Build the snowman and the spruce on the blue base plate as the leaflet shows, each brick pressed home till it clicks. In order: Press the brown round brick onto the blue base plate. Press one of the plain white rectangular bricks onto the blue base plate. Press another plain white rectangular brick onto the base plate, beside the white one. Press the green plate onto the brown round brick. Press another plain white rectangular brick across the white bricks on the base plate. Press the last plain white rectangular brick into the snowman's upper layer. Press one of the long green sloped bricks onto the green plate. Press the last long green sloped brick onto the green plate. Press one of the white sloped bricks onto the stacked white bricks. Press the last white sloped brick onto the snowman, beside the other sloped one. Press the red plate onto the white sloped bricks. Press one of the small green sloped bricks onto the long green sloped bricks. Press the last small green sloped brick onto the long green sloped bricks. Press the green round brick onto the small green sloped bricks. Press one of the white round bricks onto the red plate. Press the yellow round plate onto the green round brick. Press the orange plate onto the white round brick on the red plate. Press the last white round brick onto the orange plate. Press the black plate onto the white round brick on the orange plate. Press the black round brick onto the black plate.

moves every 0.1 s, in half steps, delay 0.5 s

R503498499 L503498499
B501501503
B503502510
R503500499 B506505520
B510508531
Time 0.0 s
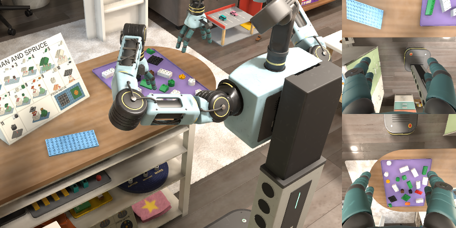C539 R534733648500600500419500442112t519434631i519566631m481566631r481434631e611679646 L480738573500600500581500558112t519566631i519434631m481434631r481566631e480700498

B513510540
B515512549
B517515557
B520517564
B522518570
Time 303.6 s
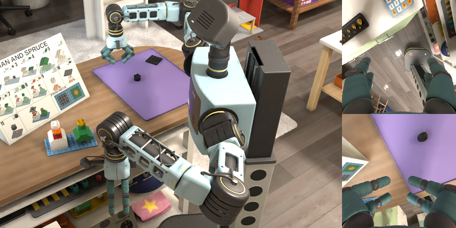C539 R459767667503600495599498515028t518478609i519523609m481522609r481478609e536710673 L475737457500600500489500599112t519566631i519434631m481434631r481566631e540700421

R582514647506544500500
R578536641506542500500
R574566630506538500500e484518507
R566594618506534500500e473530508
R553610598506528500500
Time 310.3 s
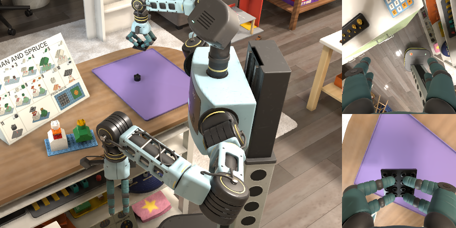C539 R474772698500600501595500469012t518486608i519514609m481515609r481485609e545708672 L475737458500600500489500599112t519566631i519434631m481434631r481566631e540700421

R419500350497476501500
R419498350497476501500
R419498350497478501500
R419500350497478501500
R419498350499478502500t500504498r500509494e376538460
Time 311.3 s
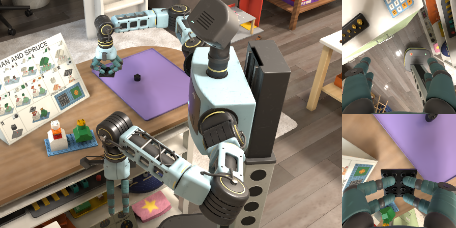C539 R443772644500600500600500498012t518486608i519514609m481515609r481485609e512720669 L475737457500600500489500599112t519566631i519434631m481434631r481566631e540701421

R421500351499478502500
R421502351499478502500
R422504353499476502500
R428504366498478504500
R436506383500480504500
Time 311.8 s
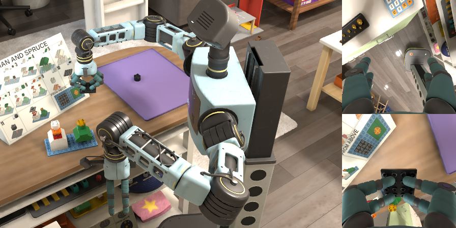C539 R426772615501600500599499514012t519486609i519514609m481515609r481485609e487726654 L475737457500600500489500599112t519566631i519434631m481434631r481566631e540701421

R451508408500486504500
R465510433500490504500
R479510461
R490510483
R495506496499498502500
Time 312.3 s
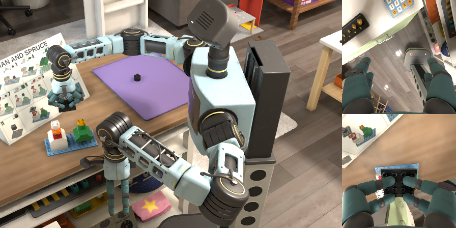C539 R409773584501600500595499530012t519486609i519514609m481515609r481485609e471726629 L475738457500600500489500599112t519566631i519434631m481434631r481566631e540701421

hold
hold
hold
R504500502
hold
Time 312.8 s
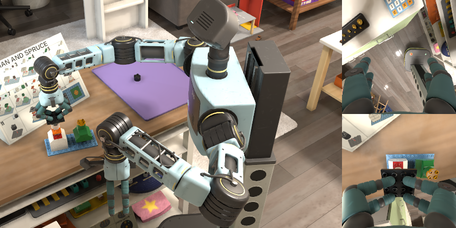C539 R405775575500600500594500534012t519486609i519514609m481515609r481485609e468725619 L475738457500600500489500599112t519566631i519434631m481434631r481566631e540701421

hold
R504508502496500500500
R504516500492500499500
R503520499
R503516499
R503510499
hold
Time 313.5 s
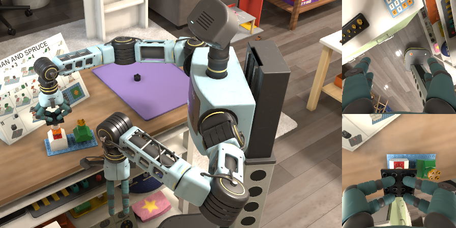C539 R405776575500600499594500535012t519486609i519514609m481515609r481485609e468726619 L475738457500600500489500599112t519566631i519434631m481434631r481566631e540701421

R504502502
hold
hold
hold
hold
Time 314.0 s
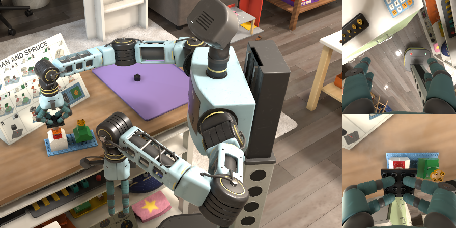C539 R405778575500600497594501535012t519486609i519514609m481515609r481485609e468727619 L475738457500600500489500599112t519566631i519434631m481434631r481566631e540701421

Rt500503499m500491494r500510493
R503500503
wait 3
R503500503499500502500
R503502503
R503504503
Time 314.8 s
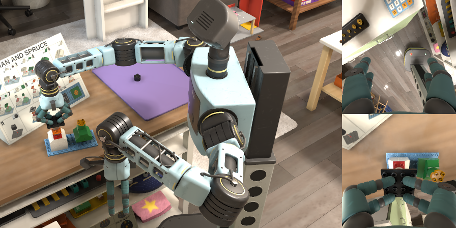C539 R405779575500600497594501535012t519486609i519514608m481515609r481485609e468728620 L475738457500600500489500599112t519566631i519434631m481434631r481566631e540701421

R503506503
R501510503
R501516503
R501522503
R501526503
R501526503
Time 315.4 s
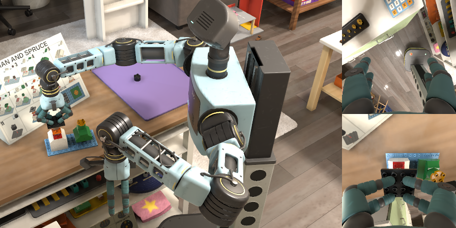C539 R405779575500600497594502535012t519486609i519514608m481515609r481485609e469728621 L475737457500600500489500599112t519566631i519434631m481434631r481566631e540701421

Rt500505496m500492496r500509495
R501518503
R501510503
R501508503
hold
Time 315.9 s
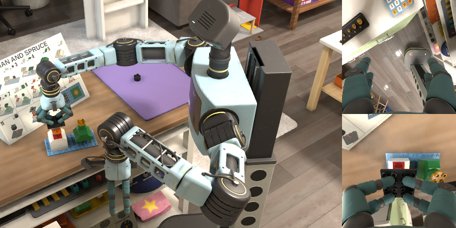C539 R405780575499600496594502535012t519485609i519514607m481515608r481484608e469728620 L476737457500600500489500599112t519566631i519434631m481434631r481566631e540701421

hold
hold
R501500503
R503494503
R502494501
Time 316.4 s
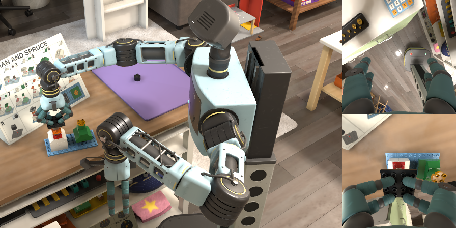C539 R405780575500600496594502535012t519485608i519514607m481515608r481484608e469728620 L475738457500600500489500599112t519566631i519434631m481434631r481566631e540701421

hold
R502498501t500503499i500495498m500494496r500506497
R502500501
R502504501i500495497
R502508501
R502512501
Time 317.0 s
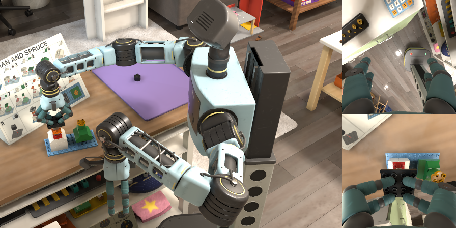C539 R405779575500600496594501535012t519486608i519514608m481515609r481485608e469728620 L475738457500600500489500599112t519566631i519434631m481434631r481566631e540701421

R502518501t500504498i500494497m500493496r500507496
R502524501t500505497i500494496m500492495r500508495
R502528501i500493496r500509495
R502530501m500492496
R502528501
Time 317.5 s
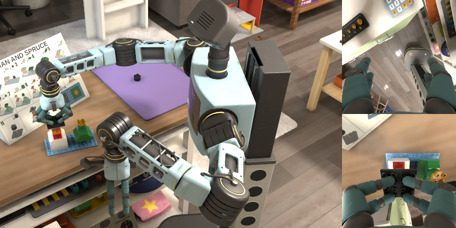C539 R405779575499600496594502535012t519485609i519514608m481515608r481484609e468728620 L476737457500600500489500599112t519566631i519434631m481434631r481566631e540701421

R502520501
R502512501
hold
hold
hold
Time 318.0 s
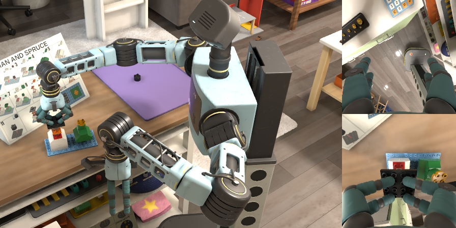C539 R405780575499600496594502535012t519485608i519514607m481515607r481484608e468728620 L476737457500600500489500599112t519566631i519434631m481434631r481566631e540700421

R503502503500500500500
R503496503
R502494501
hold
R502498501
R504500502t500503498i500495497m500494496r500506497
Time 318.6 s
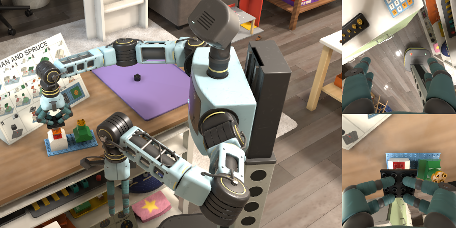C539 R405780575499600496594502535012t519486608i519514607m481515607r481484608e468728620 L476737457500600500489500599112t519566631i519434631m481434631r481566631e540701421

R504504502
R502508501
R502512501
R502518501t500504498i500494497m500493496r500507496
R501524503t500505497i500494496m500492495r500508495
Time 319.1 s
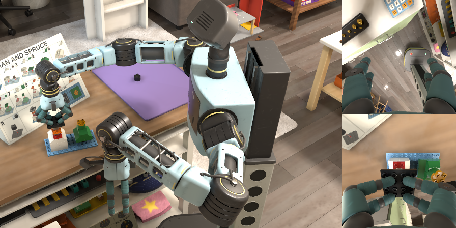C539 R405779575500600496594502535012t519486608i519514608m481515609r481485609e468728620 L475737457500600500489500599112t519566631i519434631m481434631r481566631e540701421

R501528503i500493496r500509495
R501530503m500492496
R501528503
R501520503
R501512503
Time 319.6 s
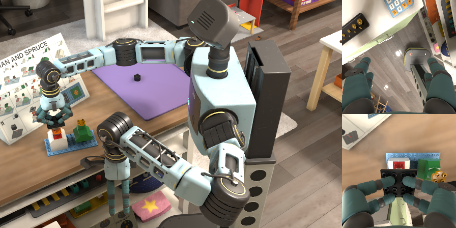C539 R405780575499600496594502535012t519486608i519514608m481515608r481484608e469728620 L476737457500600500489500599112t519566631i519434631m481434631r481566631e540701421

hold
hold
hold
R503502503
R503496503500500500500
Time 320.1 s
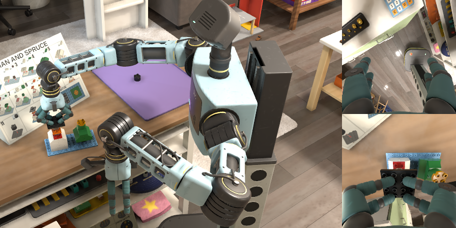C539 R405780575499600496594502535012t519486608i519514607m481515607r481484608e468728620 L476738457500600500489500599112t519566631i519434631m481434631r481566631e540700421

R503494503
R503494503
R504494502
Rt500503498i500495497m500494496r500506497
R502496501
Rm500493496
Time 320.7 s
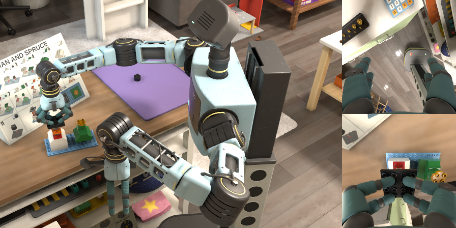C539 R405779575500600496594502535012t519486608i519514608m481515608r481485608e469728621 L475738457500600500489500599112t519566631i519434631m481434631r481566631e540701421

hold
hold
R501500503499500497500
R501500503498500495500
R499502502
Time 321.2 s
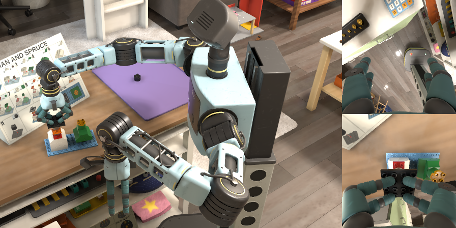C539 R405779575499600496594502535012t519486608i519514608m481515609r481485609e469728621 L475737457500600500489500599112t519566631i519434631m481434631r481566631e540701421

R502504501
R502506501
R502506501
R501510503
R501514503
R501520503i500494496m500492495r500507496
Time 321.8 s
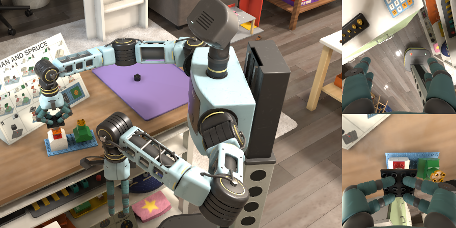C539 R405779575502600495594500535012t519486608i519514608m481515609r481485609e468728620 L475737457500600500489500599112t519566631i519434631m481434631r481566631e540701421

R501524503t500504498i500493496r500508495
R501522503t500505498m500491494r500509495
hold
R501512503t500505497m500492495
R501504503
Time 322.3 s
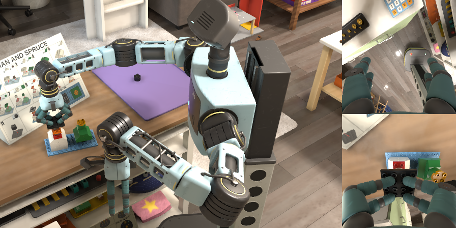C539 R405780575502600495594500535012t519486608i519514608m481515609r481485609e468728619 L476737457500600500489500599112t519566631i519434631m481434631r481566631e540701421

hold
hold
hold
R501498503
R501496503
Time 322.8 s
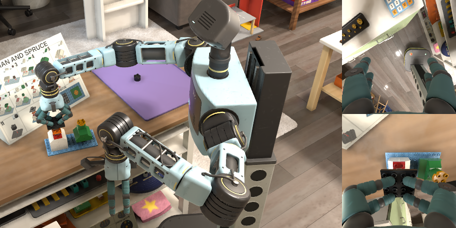C539 R405781575502600495594500535012t519486608i519514608m481515608r481485609e468728619 L475738457500600500489500599112t519566631i519434631m481434631r481566631e540701421

R501494503
Rt500504498i500494497m500492496r500507496
Rt500503499m500494497r500506497
R504496502i500495497
Rt500503498
hold
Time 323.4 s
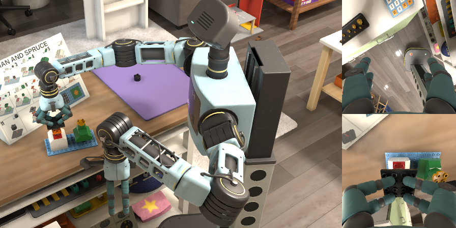C539 R404780575502600495594500535012t519486608i519514608m481515609r481485609e468728619 L475738457500600500489500599112t519566631i519434631m481434631r481566631e540701421

Rt500502498i500496497m500495497r500504497
Rt500501499i500499499m500498499r500502499
Rt500499500i500501500m500501500r500499500
Rt500497500i500504500m500504500r500497500
Rt500496500i500504500r500496500
Rt500496500
Ri500502500
hold
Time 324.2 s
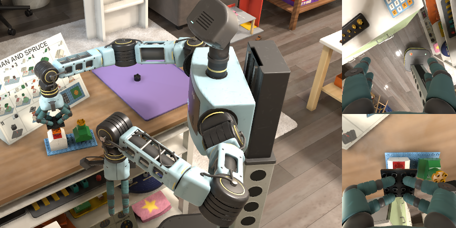C539 R404780575502600495594500535012t519486608i519514609m481515609r481485609e468728619 L475737457500600500489500599112t519566631i519434631m481434631r481566631e540701421

Rt500499501
hold
hold
R502484501
R502468501
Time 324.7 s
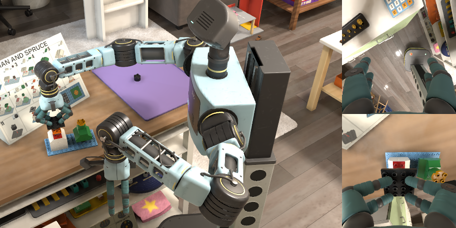C539 R405780575502600495594500535021t519481609i519519609m481519609r481481609e468728619 L475737457500600500489500599112t519566631i519434631m481434631r481566631e540701421

R502452501
R504450502
R504462502
hold
hold
R501496503
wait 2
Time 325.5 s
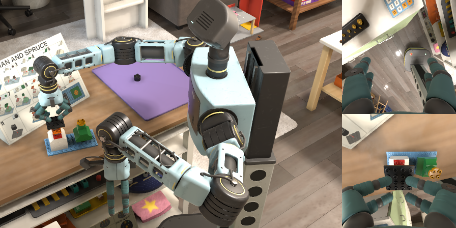C539 R405773575502600495594500535022t519481609i519519609m481519609r481481609e468725620 L475737457500600500489500599112t519566631i519434631m481434631r481566631e540701421

Ri500501501
Rt500495507i500506508m500505507r500495507
Rt500481518i500520519m500519518r500480518
Rt500466521i500536522m500536522r500464522
Rt500461514i500537516m500537516r500463516
Rt500474505i500530505m500531506r500470506
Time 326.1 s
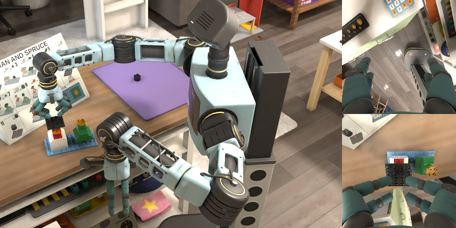C539 R405772575502600495594500535022t519481609i519519609m481519609r481481609e468724619 L475738457500600500489500599112t519566631i519434631m481434631r481566631e540701421

Rt500486500i500517500r500483500
Rt500495499
hold
R506496507t500505500i500494500m500495500r500506500
R522484531t500512500i500488500m500488500r500512500
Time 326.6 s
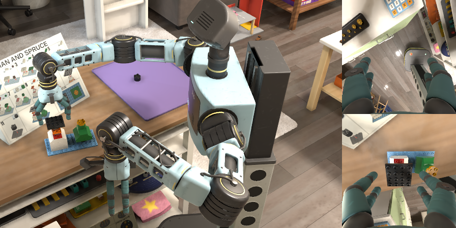C539 R405772575502600495594500535103t518439632i519558632m481558632r481442632e468724619 L475738457500600500489500599112t519566631i519434631m481434631r481566631e540701421

R542472561t500512500r500512500
R564466596502500501500t500511499i500490499m500490499r500511499
R583468625t500511499i500490499m500490499r500511499
R595476641503498499500t500512500i500489500m500489500r500511500
R601484648t500513500i500488500m500488500r500512500
